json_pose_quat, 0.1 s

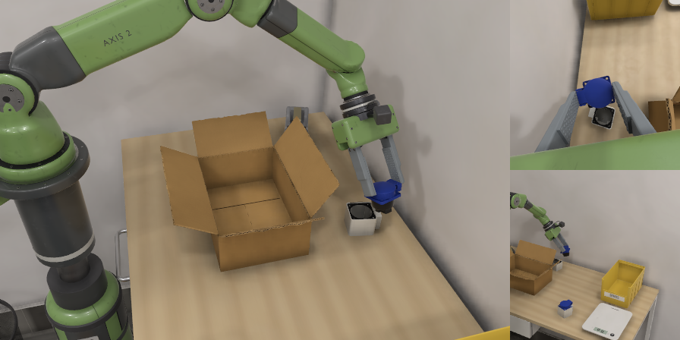R 518 308 136, 54 -30 -79, -48 -88 0, 56. Camera 659 -381 682, -41 68 -61, 86 51 0
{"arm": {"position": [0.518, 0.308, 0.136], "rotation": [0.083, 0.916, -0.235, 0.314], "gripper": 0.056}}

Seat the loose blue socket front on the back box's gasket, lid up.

{"arm": {"position": [0.501, 0.324, 0.129], "rotation": [0.082, 0.902, -0.320, 0.278], "gripper": 0.047}}
